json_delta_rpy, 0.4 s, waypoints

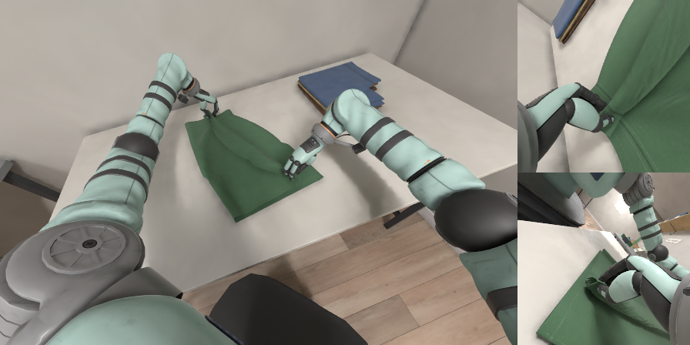R 468 118 32, -20 16 -97, -79 56 26, 0, tips 12 41 100, 17 52 105, 3 51 105. L 604 529 31, -16 21 -96, -80 54 25, 1, tips 14 -34 103, 17 -49 105, 4 -48 105. Base. Head 28 42. Camera 197 42 448, 46 35 -82, 45 -88 -12

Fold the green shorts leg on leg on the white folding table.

{"right": {"position": {"x": 3.8, "y": -3.3, "z": -0.4}, "rotation": {"roll": -0.1, "pitch": 0.0, "yaw": 0.0}, "grip": 0.25, "thumb": {"thumb_x": 2.0, "thumb_y": -23.1, "thumb_z": 4.0}, "index": {"index_x": 0.2, "index_y": 6.1, "index_z": -0.4}, "middle": {"middle_x": 0.6, "middle_y": 7.3, "middle_z": -0.4}}, "left": {"position": {"x": 3.8, "y": -2.7, "z": -0.4}, "grip": 0.25, "thumb": {"thumb_x": -2.6, "thumb_y": 15.8, "thumb_z": 1.7}, "index": {"index_x": 1.5, "index_y": -9.8, "index_z": 0.1}, "middle": {"middle_x": -0.6, "middle_y": -9.1, "middle_z": 0.1}}, "base": {"forward": 0.2, "left": -0.2, "turn_left": 0.0}, "head": {"pan": -0.1, "tilt": 0.1}}
